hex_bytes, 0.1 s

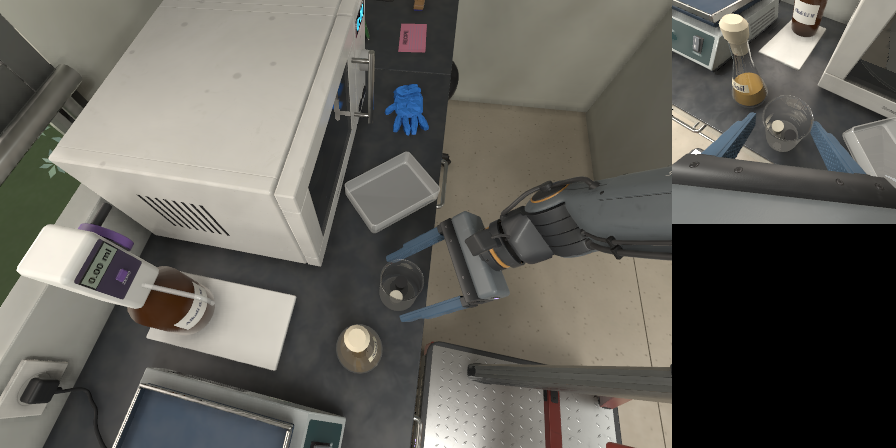R 69 578 156, -69 72 -10, -15 0 99, 98. Camera 640, -8 89 44, 100 9 0

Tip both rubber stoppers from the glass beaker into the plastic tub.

8028058658008008003BF
